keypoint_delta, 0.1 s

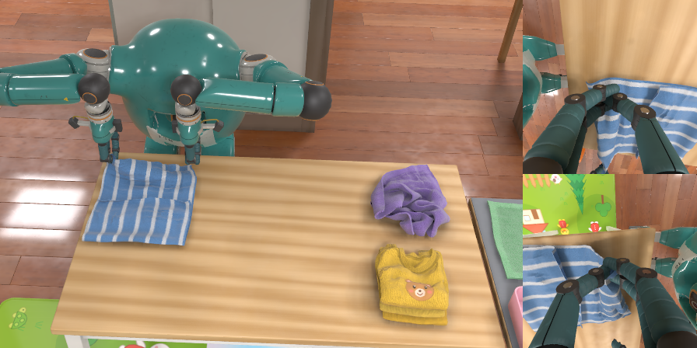R -367 1136 1278, 0 99 11, 5 -11 99, 0, tips 0 -5 144, 12 -1 145, -12 3 146. L -155 1136 1274, 0 100 9, 1 9 -100, 0, tips 0 -6 140, 12 5 143, -12 4 143. Base. Camera 1993, 1 68 73, 100 -2 0

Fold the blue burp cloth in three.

R500497497500500500500500500t500530479i500479487m500474484 L500497498500500495500500504t500512505i500491503m500491504 B500500500
